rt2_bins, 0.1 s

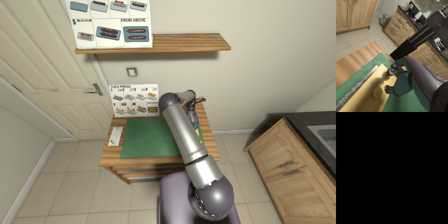R 524 -67 150, 0 1 -100, -98 -19 0, 44, tips 14 17 124, 24 76 126, 7 76 125, -10 40 66, -22 39 59. Base. Camera 21 150 934, 63 -3 -77, -5 -100 0

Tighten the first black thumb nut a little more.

0 134 128 128 127 128 169 138 128 128 128 128 128 128 128 128 128 128 128 128 128 128 128 128 128 128
